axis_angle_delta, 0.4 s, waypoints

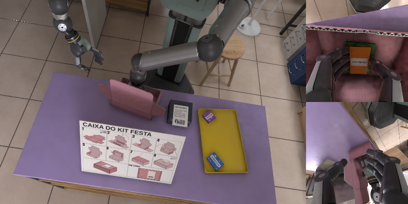R 527 -281 1001, 2 47 -88, -94 30 14, 49, tips 0 -34 145, 23 32 147, 0 32 147, -23 32 147. L 521 -47 849, 0 -2 -100, -8 100 -2, 46, tips 0 39 145, 23 -26 146, 0 -25 146, -23 -24 146. Base. Camera 1018 170 1899, -44 -10 -89, -42 90 10

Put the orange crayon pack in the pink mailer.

right position: 0.0 0.0 0.0; rotation: -0.32 0.94 -0.11 0.1; thumb: 0.0 0.0 0.0; index: 0.0 0.0 0.0; middle: 0.0 0.0 0.0; ring: 0.0 0.0 0.0
left position: 0.1 0.0 0.0; rotation: -0.34 -0.94 0.05 0.1; gripper: 4.9; thumb: 0.0 0.1 0.0; index: 0.0 -0.1 0.0; middle: 0.0 -0.1 0.0; ring: 0.0 -0.1 0.0
base: 0.0 0.0 0.0
